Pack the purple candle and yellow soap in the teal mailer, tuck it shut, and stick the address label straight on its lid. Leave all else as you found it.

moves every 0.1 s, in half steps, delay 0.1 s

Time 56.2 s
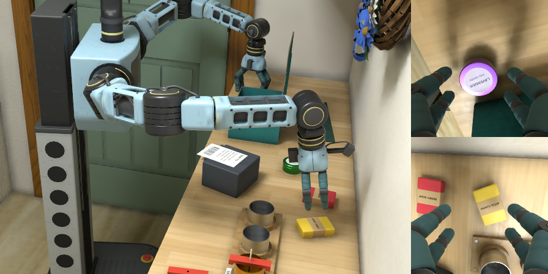C527 R576669513521598505499505400072t519456631i519544631m481544631r481456631e488618510 L552683699499600500589501455070t519543631i519457631m481457631r481543631e485617734

R504508483491464496500 L496524500
hold
L498504501
R497498499
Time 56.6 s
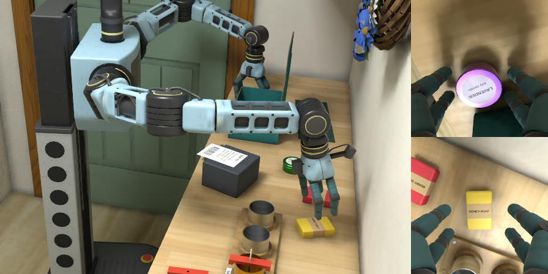C527 R577670510522597504520500402072t519456631i519544631m481544631r481456631e488619510 L551687699499600500589501455070t519543631i519457631m481457631r481543631e485618735

R497498499500500500500
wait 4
R497498502
R495496503 L496498500
hold
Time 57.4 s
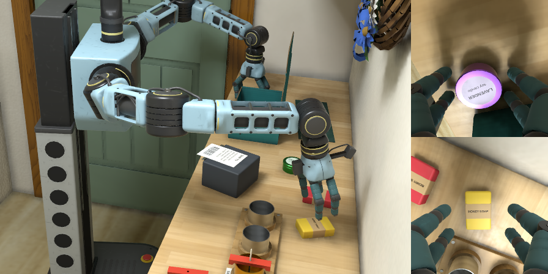C527 R577670510522597504520500402072t519456631i519544631m481544631r481456631e488619510 L551687699500600500589500455070t519543631i519457631m481457631r481543631e485618735

hold
hold
hold
Lt500489500i500511500m500511500r500489500
hold
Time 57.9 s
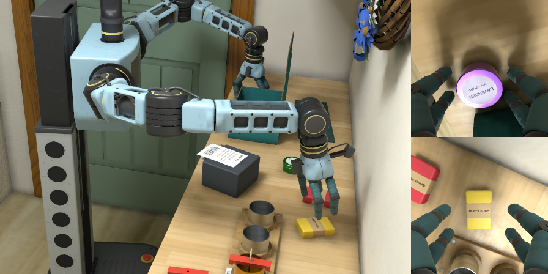C527 R577670510522597504520500402072t519456631i519544631m481544631r481456631e488619510 L551687699500600500589500455069t519543631i519457631m481457631r481543631e485618735

Lt500489500i500511500m500511500r500489500
Lt500488500i500512500m500512500r500488500
Lt500497499i500502499m500502499r500498499
Lt500496498i500507498m500507498r500493498
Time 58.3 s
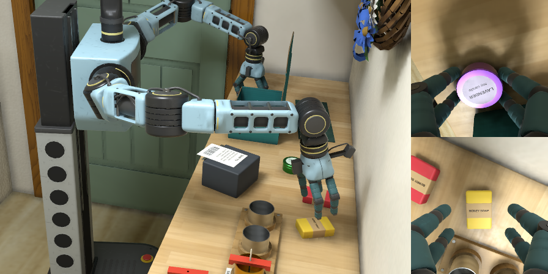C527 R577670510522597504520500402072t519456631i519544631m481544631r481456631e488619510 L551687699500600500589500455042t519528632i519470632m481470632r481529632e485618735

Lt500493498i500513497m500513497r500488497
Lt500489498i500517496m500517496r500483496
R498506501 L498490501t500490498r500485496
R498520501 L498478501r500485496
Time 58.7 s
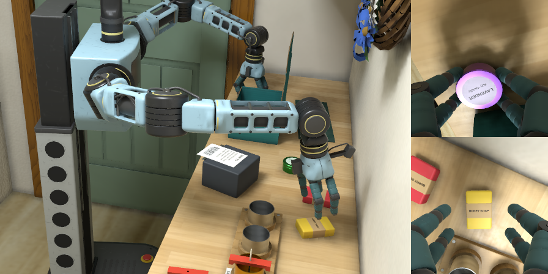C527 R577670510522597504520500402072t519456631i519544631m481544631r481456631e488619510 L551687699500600500589500455039t519527631i519472631m481472631r481527631e485618735

R499536503 L498454501
R501552502 L498426501
R501560502 L499396498
R498564501 L498368497
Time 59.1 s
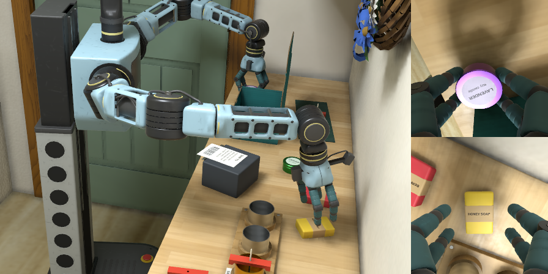C527 R578678511522598504520500402072t519456631i519544631m481544631r481456631e488621510 L551675699500600500589500455039t519527631i519472631m481472631r481527631e484616735

R497560499 L501364476500496500500
R496550500 L505376443500492500500
R497536499 L512408405500486500500e543450440
R498520501 L518446373500482500500e556452423
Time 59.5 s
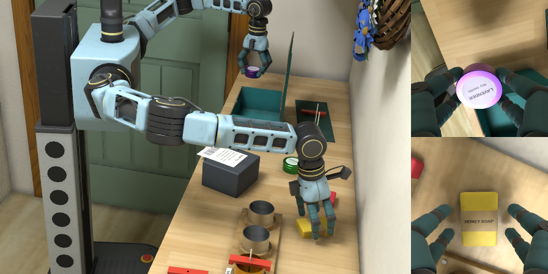C527 R577686511522597504520500402072t519456631i519544631m481544631r481456631e489624509 L552658692500600500591500458039t519527631i519472631m481472631r481527631e486609730

R498510501 L520484358500478500500
L519516356500478500500
L515548380500482500500
L509578416
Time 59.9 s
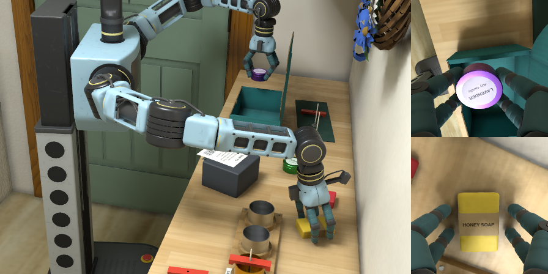C527 R577687510522597504520500402072t519456631i519544631m481544631r481456631e489625509 L556658670500600501595501469039t519527631i519472631m481472631r481527631e495605718

L505598455497492499500
L500610481497496499500
L498608497
L496596500
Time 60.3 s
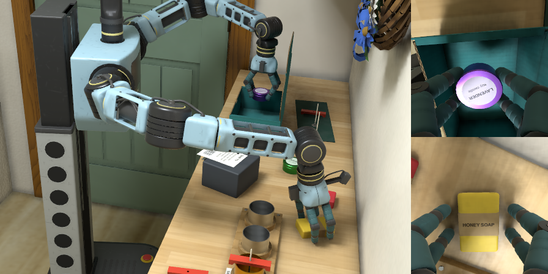C527 R577687511522597504520500402072t519456631i519544631m481544631r481456631e489625509 L557676664499600500596501472039t519527631i519472631m481472631r481527631e500610715

L497578502e511522498
L497558502e510516496
L497538502
hold
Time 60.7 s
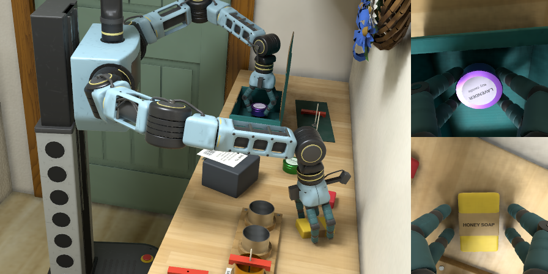C527 R577687511522597504520500402072t519456631i519544631m481544631r481456631e489625509 L556685664500600500596500472039t519527631i519472631m481472631r481527631e501613715

hold
L498502501
hold
hold
Rt500506500i500494500m500494500r500506500 Lt500493498i500511497m500512497r500489497
